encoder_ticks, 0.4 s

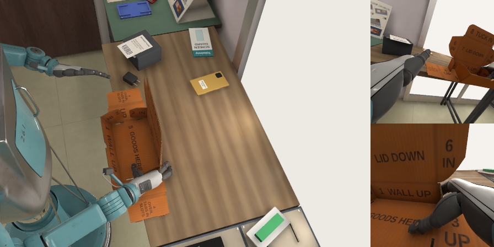R joints -5 10 -18 100 31 -26 26, 435 -64 813, 23 71 -67, 97 -17 15, 92, tips 29 -8 123, 21 100 126, 4 97 125. L joints -38 32 9 97 141 -41 -56, 270 284 827, 25 -87 -43, -97 -20 -15, 29, tips 55 -104 74, 27 -143 97, 4 -153 102. Torso joints 356. Base. Camera 330 -554 1883, 21 49 -84, 95 -29 6
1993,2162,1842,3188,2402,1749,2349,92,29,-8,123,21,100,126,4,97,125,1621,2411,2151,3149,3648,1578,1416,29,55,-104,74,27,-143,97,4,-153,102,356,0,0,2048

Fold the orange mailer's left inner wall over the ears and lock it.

1990,2161,1836,3173,2395,1772,2335,77,15,-4,125,21,98,125,4,98,125,1622,2318,2193,3142,3643,1585,1420,29,56,-104,75,27,-143,97,4,-153,102,355,0,0,2048
